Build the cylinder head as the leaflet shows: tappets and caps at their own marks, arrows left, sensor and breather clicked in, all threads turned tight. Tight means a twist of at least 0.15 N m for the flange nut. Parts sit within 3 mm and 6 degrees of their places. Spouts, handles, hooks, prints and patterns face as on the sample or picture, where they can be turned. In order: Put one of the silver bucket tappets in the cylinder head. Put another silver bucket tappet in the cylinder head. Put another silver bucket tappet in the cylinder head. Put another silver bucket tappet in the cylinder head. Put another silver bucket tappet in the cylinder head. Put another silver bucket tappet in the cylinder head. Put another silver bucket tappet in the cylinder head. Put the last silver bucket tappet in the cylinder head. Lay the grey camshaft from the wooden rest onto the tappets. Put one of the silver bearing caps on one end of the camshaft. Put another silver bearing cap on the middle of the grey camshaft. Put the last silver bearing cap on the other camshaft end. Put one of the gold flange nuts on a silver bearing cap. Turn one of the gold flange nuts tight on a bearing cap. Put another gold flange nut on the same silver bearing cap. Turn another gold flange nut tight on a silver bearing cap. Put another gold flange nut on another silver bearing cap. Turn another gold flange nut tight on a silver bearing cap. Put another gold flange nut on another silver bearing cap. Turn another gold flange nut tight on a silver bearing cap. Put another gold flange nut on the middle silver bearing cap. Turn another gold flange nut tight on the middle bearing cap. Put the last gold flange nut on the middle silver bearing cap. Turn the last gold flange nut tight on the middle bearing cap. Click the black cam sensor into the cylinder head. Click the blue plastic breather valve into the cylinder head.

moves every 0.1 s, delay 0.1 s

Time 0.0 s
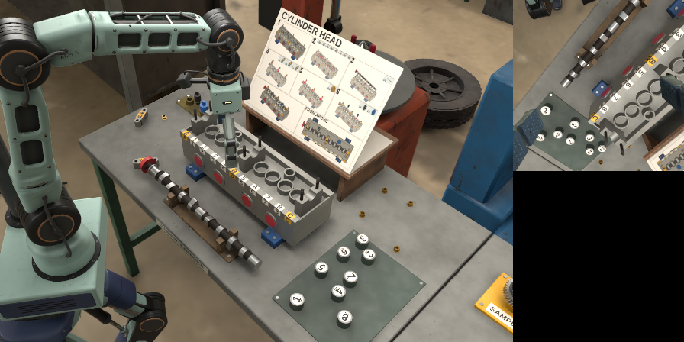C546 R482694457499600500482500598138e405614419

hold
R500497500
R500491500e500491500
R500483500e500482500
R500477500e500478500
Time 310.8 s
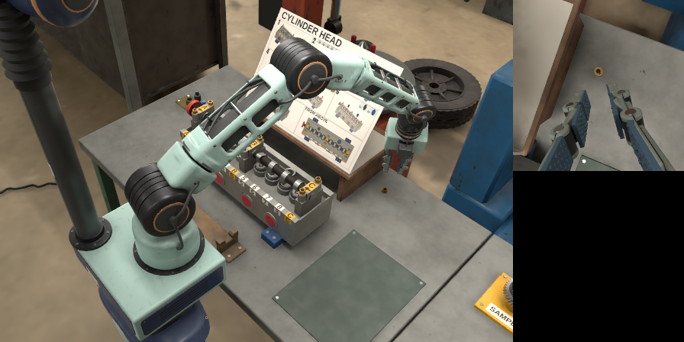C546 R593749495504596527598501482026e520636445

R502544513
R502536510
R502525507
R501516505
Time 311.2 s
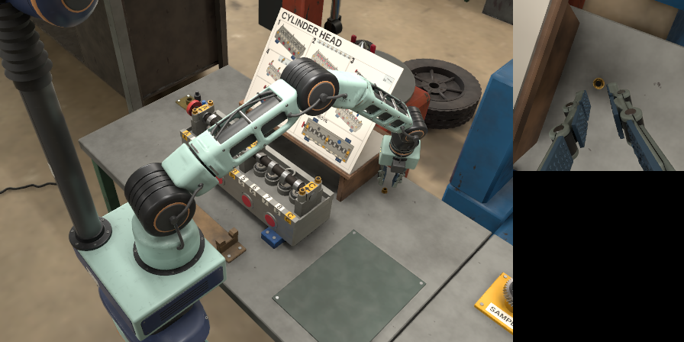C546 R594767500504596527598501482026e525649450

R500507502
hold
hold
hold
hold
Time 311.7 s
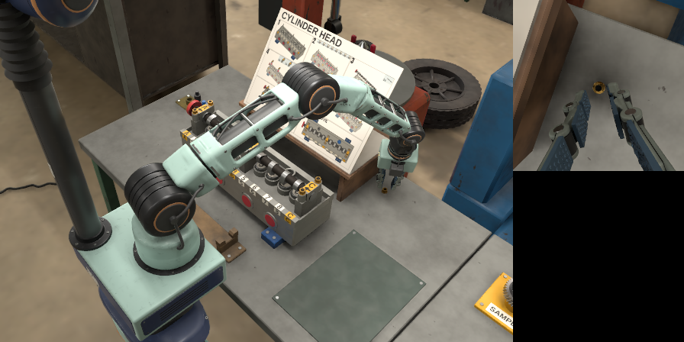C546 R594769501504596527598501482026e526652451

R501502501
R501505501
R500509502500499500500
R500511503500498500500
R501511503
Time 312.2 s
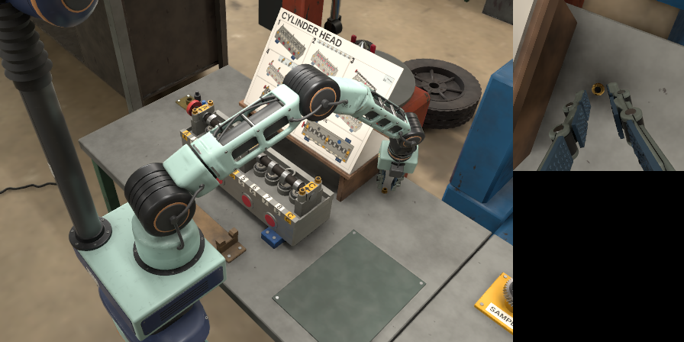C546 R594771501504596527598501482026e526654451

R501509502
R500507502
R500506502
hold
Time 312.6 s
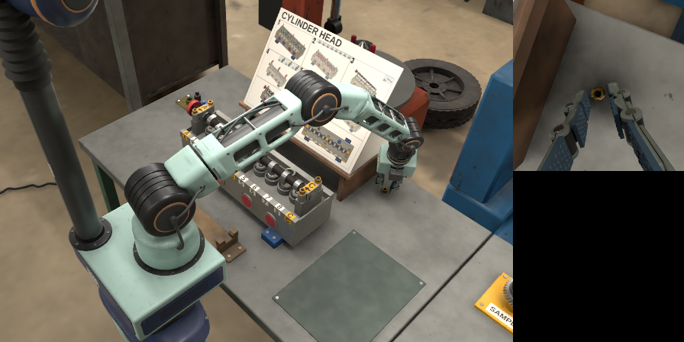C546 R595775502504596527599501483026e527658452

R500502500
R500501500500500500474
hold
hold
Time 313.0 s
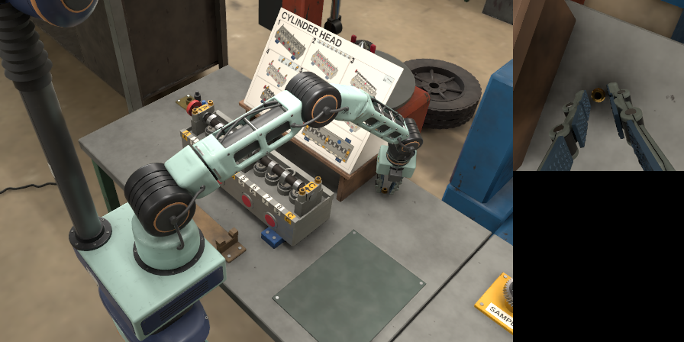C546 R595776503504596528599501483025e528659452

hold
hold
hold
hold
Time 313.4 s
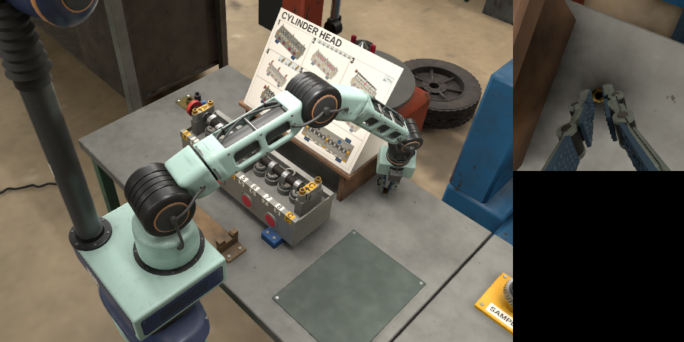C546 R595777503504596527599501483013e528659452

hold
R500496499
R500490497
R499481495
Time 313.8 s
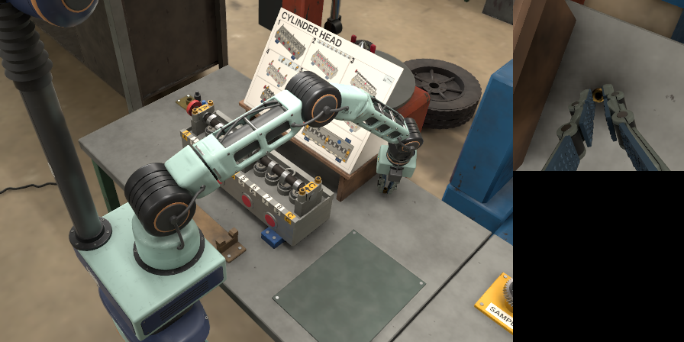C546 R595775503504596528599501483013e527658452

R498473492
R498462489e494469488
R498454487
R497449486
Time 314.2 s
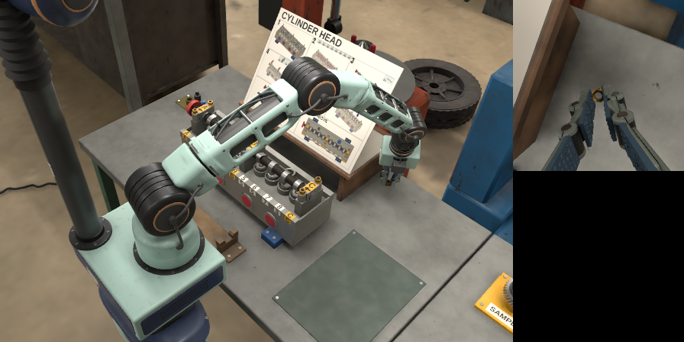C546 R594765499504596528599500483013e525648449

R497448485
R498447485
R498446484
R497446485
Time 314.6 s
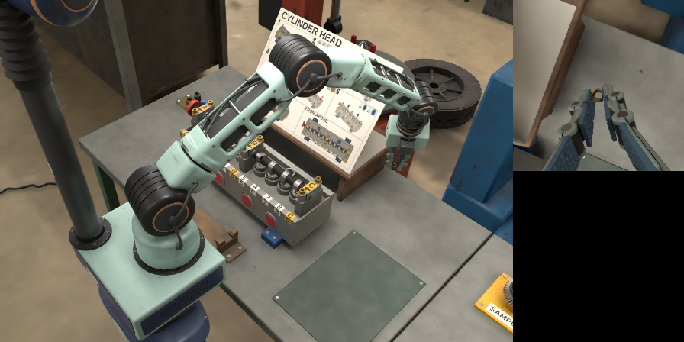C546 R593739492504596528599500483013e519633443

R496447485
R495449486500499500500
R493455488500498500500
R486466492500497501500
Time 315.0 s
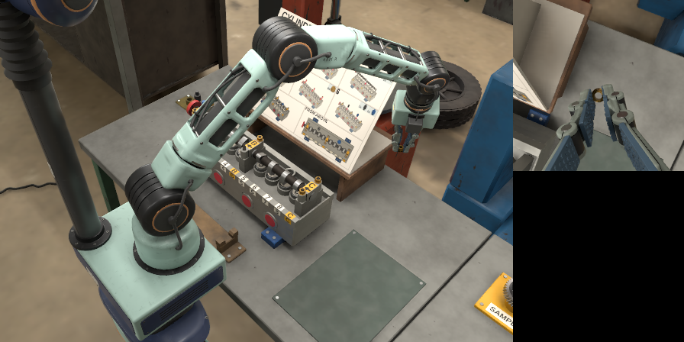C546 R591719486504596528599500484013e512621437

R477480497499495501500
R464493502499493500500
R452501506500491500500
R447505507500489500500
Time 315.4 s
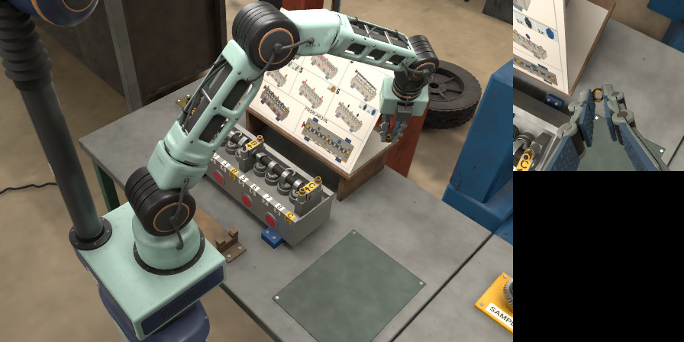C546 R579709485502596528600500492013e503612434

R445507508500488501500
R445508508500489501500
R445508508500489501500
R445507508499489501500
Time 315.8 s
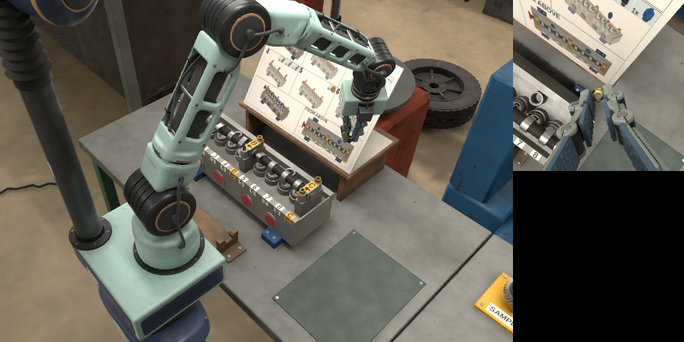C546 R555712488498596528600500509013e491604430

R445507508499489501500
R444508509500489501500
R445508508500489500500
R445507508500489500500
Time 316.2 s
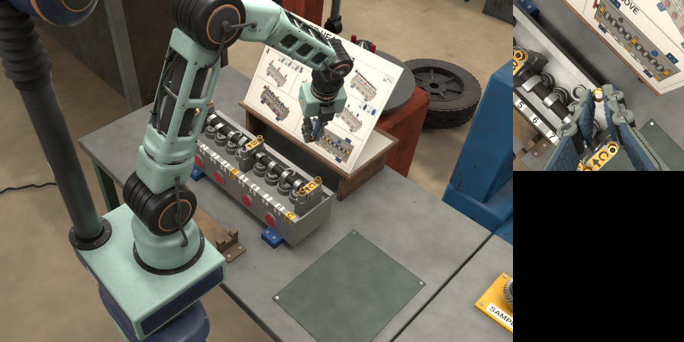C546 R531716491493596527597500525013e481599427

R445507508500489501500
R445508508500488501500
R447508508500489501500
R453509507500490501500
